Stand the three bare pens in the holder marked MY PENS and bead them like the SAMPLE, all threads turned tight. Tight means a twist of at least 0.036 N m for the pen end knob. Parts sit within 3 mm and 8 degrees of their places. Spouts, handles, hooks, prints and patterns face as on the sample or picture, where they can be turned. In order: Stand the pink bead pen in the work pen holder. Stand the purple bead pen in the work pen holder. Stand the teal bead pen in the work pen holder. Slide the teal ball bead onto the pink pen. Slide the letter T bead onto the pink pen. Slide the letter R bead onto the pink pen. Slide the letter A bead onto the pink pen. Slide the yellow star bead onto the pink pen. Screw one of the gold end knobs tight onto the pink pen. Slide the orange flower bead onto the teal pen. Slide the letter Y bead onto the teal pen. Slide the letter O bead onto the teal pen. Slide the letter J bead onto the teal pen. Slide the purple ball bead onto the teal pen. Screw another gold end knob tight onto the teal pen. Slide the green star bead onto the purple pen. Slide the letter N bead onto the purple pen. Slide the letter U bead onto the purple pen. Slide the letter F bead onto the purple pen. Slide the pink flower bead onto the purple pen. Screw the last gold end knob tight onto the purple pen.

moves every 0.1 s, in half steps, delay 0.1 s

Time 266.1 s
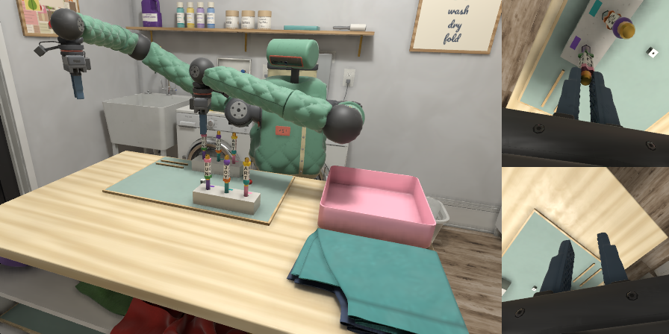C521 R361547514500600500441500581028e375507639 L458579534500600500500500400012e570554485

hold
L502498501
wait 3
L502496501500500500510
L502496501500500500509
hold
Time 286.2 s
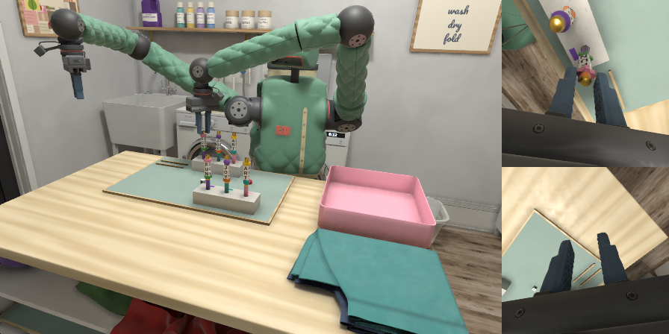C521 R361547514500600500441500581028e375506639 L458579534500600500418500443021e578486515

L500498504500500500487
hold
hold
L504496502
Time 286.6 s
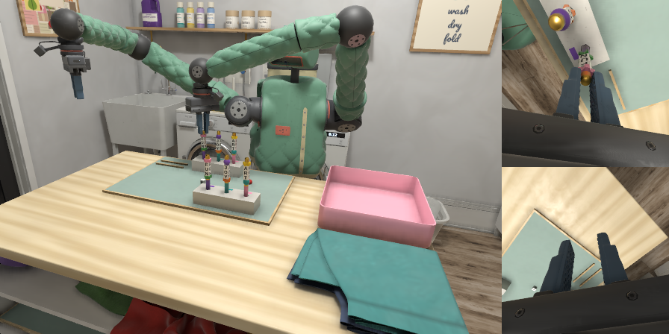C521 R361547514500600500441500581028e375507639 L458579534500600500418500443012e578486515

hold
hold
L503496503500522500500
L501496503500564500500
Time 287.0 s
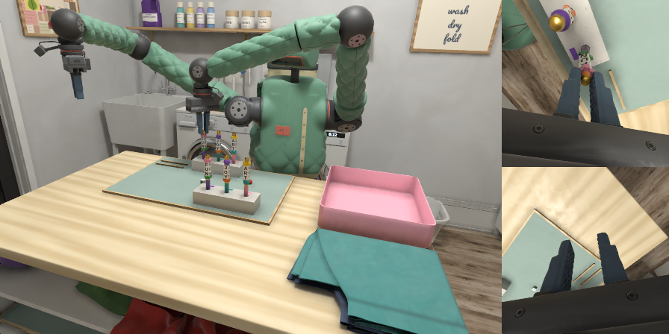C521 R361547514500600500441500581028e375506639 L458579534500600500415500447012e578487514

L502498501500598500500
L502498501500612500500
L502498501500616500500
L503498503500618500500
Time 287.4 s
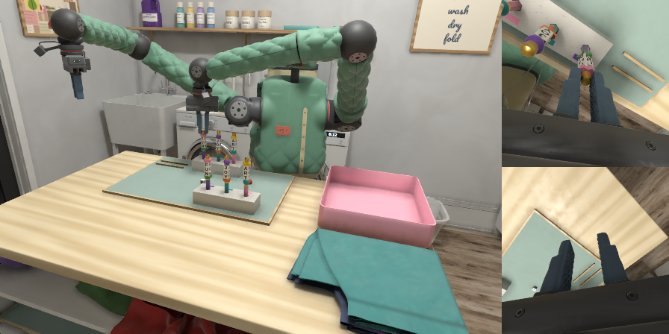C521 R361547514500600500441500581028e375506639 L458579534500600500402500519012e579500504

L503498503500616500500
L503498503499616502500
L501498503500614500500e486566467
L502498501500614500500
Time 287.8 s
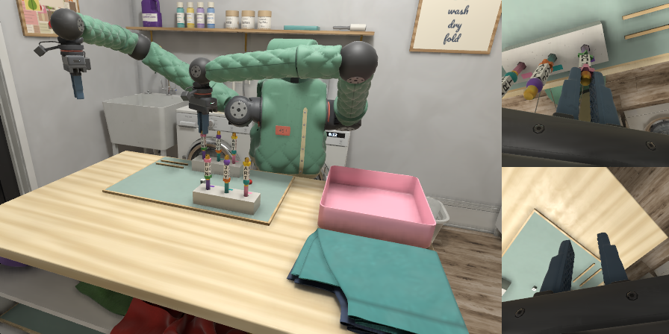C521 R361547514500600500441500581028e375507639 L458579534500600500447500585012e578513496

L501498503500618500500
L501498503500616500500
L503498503500616500500
L503498503500616500500
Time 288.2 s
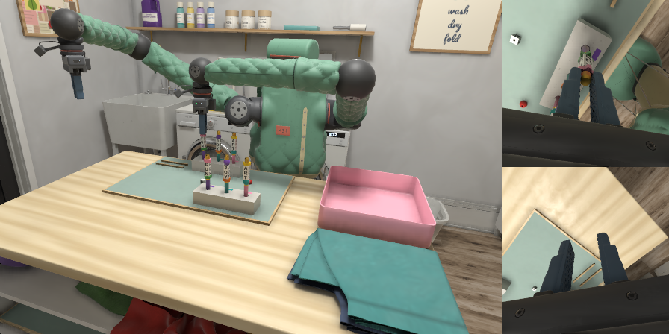C521 R361547514500600500441500581028e375506639 L458579534500600500527500596012e576525491

L504498502500614500500
L501498503500616500500
L501498503500614500500
L503498503500616500500
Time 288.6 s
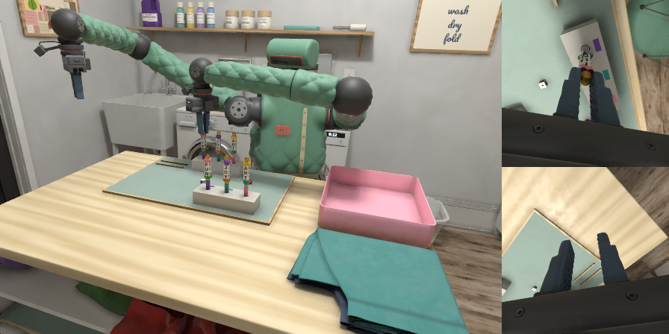C521 R361547514500600500441500581028e375506639 L458579534500600500588500547012e575536488

L503498503500618500500
L501498503500618500500
L502498501500616500500
L502498501500614500500
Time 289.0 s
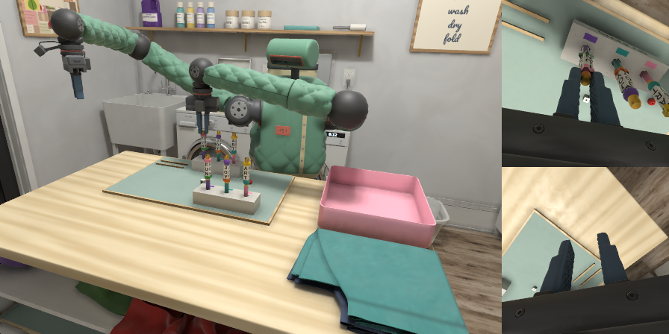C521 R361547514500600500441500581028e375506639 L458579534500600500594500466012e572545486

L504498502500614500500
L503498503500618500500
L503498503500618500500
L501498503500616500500
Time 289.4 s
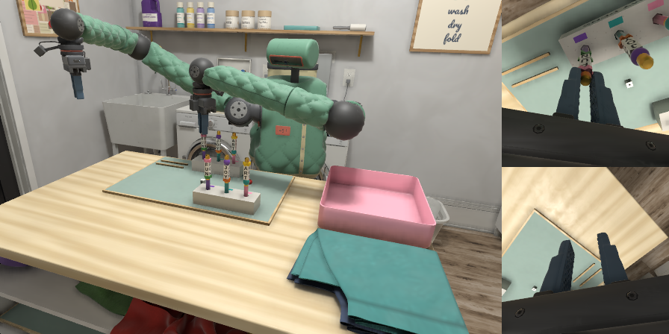C521 R361547514500600500441500581028e375506639 L458579534500600500539500408012e570552485

L501498503500596500500
L501498503500554500500
hold
L504498502
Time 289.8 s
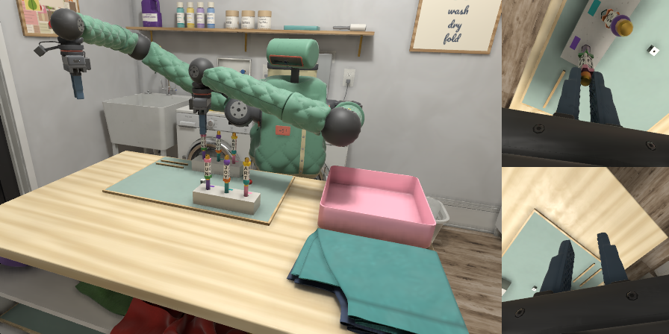C521 R361547514500600500441500581028e375506639 L458579534500600500497500400012e569556485

hold
hold
L503498503500474500500e512436508
L501498503498450499500e524386515
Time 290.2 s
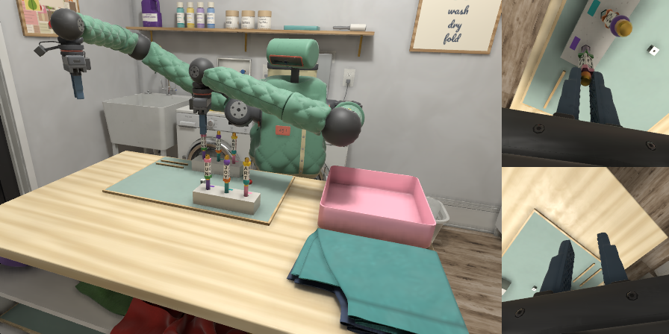C521 R361547514500600500441500581028e375507639 L458579534500600501502501400012e570552485

L504496502498458499500e519406515
L504496502499482502500
hold
hold
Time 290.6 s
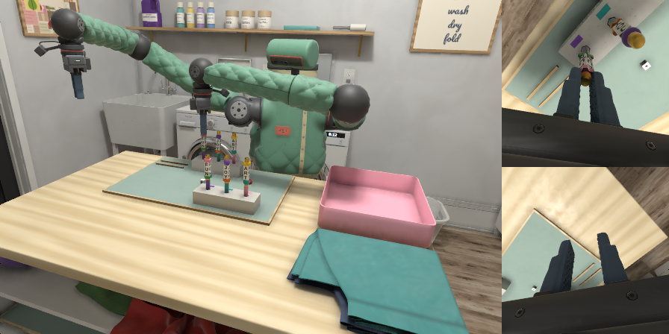C521 R361547514500600500441500581028e375507639 L458579534500600500521500402012e574539487

hold
hold
hold
L501496503500500500533
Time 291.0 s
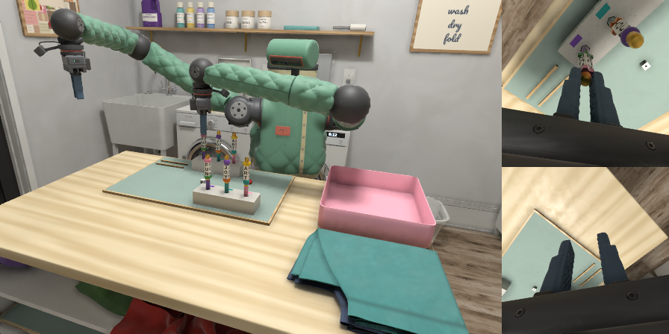C521 R361547514500600500441500581028e375507639 L458579534500600500521500402012e574539487

hold
hold
hold
hold
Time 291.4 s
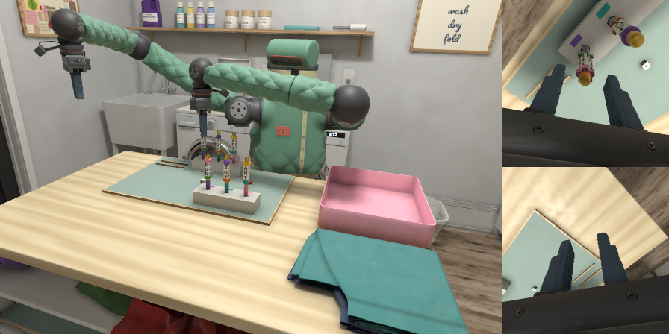C521 R361547514500600500441500581028e375507639 L458579534500600500521500402045e574539487

hold
L507488503
L514474504
L525454507
L543434511
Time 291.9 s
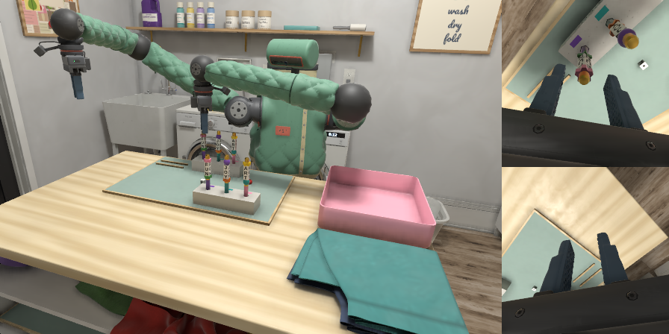C521 R361547514500600500441500581028e375507639 L460574534500600500521500402045e576537487

L556422512
L562418512e541452505
L560420512e552422517
L560418512e553420519
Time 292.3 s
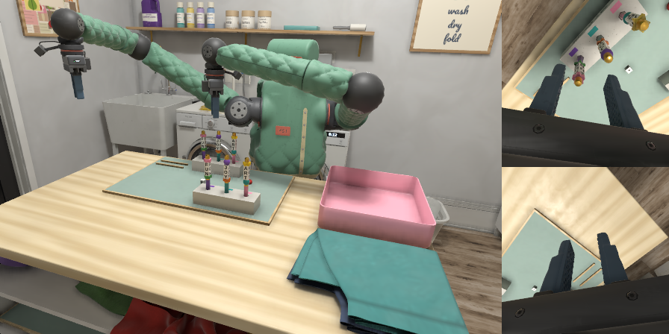C521 R361547514500600500441500581028e375507639 L472559536500600500521500402045e586526488

L552426510e540448513
L542442510e525476507
L531460505
hold
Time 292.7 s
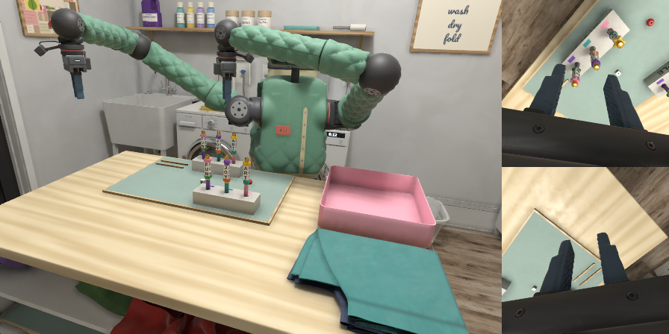C521 R361547514500600500441500581028e375507639 L480547538500600500521500402045e594517491

L505494502
hold
hold
hold
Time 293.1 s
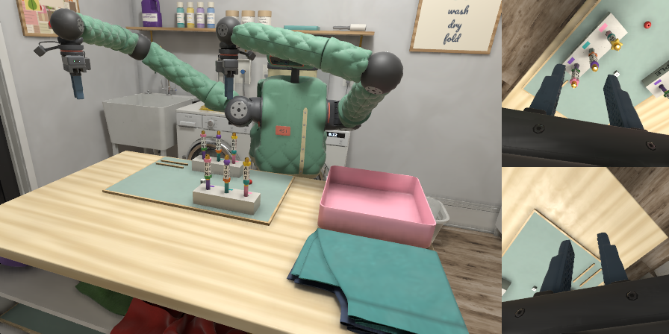C521 R361547514500600500441500581028e375507639 L481547538500600500521500402045e595517491

hold
hold
hold
hold
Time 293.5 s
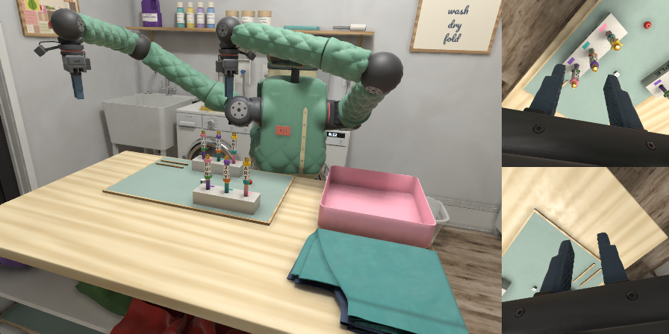C521 R361547514500600500441500581028e375507639 L481547538500600500521500402045e595517491

hold
hold
hold
hold
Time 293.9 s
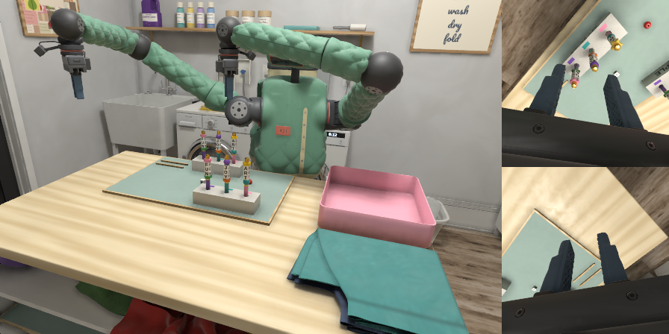C521 R361547514500600500441500581028e375507639 L481547538500600500521500402045e595517491

done
